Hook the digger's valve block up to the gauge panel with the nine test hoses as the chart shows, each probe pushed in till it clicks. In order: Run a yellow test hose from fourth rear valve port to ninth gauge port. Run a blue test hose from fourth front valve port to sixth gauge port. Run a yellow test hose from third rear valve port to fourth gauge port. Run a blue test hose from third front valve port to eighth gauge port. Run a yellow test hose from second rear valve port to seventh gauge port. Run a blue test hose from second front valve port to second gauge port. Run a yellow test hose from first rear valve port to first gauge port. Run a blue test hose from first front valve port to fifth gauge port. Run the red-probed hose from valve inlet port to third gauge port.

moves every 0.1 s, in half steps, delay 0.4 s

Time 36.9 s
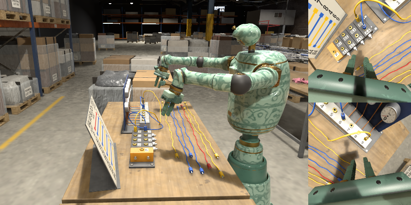C517 R509609711469595499418474551023e596563732 L517610539469595497577527558024e591556495

R525540564529482482500 L525548473473520479500
R523550557529482482500 L522554477471520479500
R520556549529480482500 L517558480471518479500
R517562544529480482500 L513560485473518479500
R515566536527482482500 L512560489473520479500
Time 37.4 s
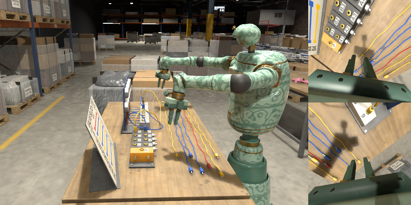C517 R516617729484597520407479530023e596563732 L525620529485596478590522537024e589557496

R514566528529482482500 L511556492474520481500
R510560518529482482500 L507550495474518481500
R507552513526484485500 L505542495478516482500
R504544509520486488500 L504536497481514485500
R503532506515490491500 L504526499486510491500
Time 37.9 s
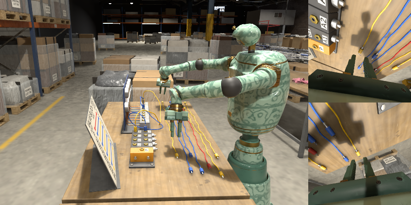C517 R521633740495590543401490509023e594570729 L529635525497590456598511516024e583564505

R503520504509494496500 L504516499493506495500
R502510500 L502508500498502498500
R502502500
hold
hold
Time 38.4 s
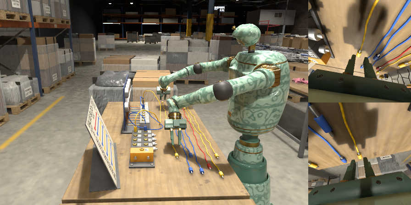C517 R521644742499582557400500497023e590575725 L529644524502582443600500505024e578569513

R499516525 L499516474500502500500
R499532545 L499534451
R500538543 L499538453500502500500
R499530527500500500500 L500530471
R501524514 L502522487
R501518506 L501518494
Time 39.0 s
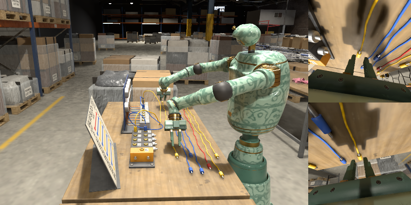C517 R521647746498582557400500497023e590577724 L529646521502582442600500504024e580572511

R500512500 L502512498
L502506500
R502502500500500500477 L500502502500500500476
hold
hold
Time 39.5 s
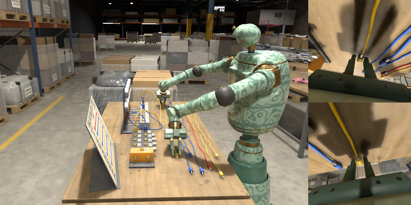C517 R521654751499582557400500497023e589580722 L529653515502582442600500503024e581575511

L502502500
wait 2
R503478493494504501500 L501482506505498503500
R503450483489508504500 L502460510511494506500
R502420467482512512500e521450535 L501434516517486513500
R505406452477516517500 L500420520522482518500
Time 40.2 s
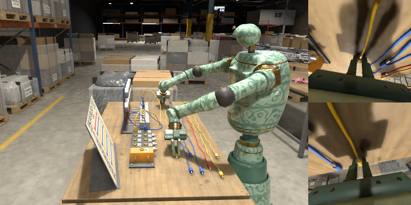C517 R521654751498582557400500497015e589581722 L529653516501582442600500503015e581575511

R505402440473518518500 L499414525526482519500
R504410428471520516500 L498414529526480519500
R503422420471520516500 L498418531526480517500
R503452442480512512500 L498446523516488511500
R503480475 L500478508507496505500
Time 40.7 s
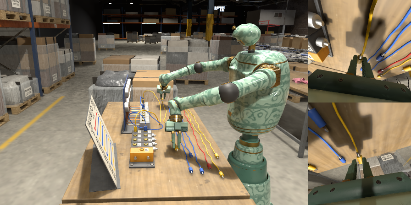C517 R522637743495589546401490507008e595570730 L529640519497589454599510513015e585565502

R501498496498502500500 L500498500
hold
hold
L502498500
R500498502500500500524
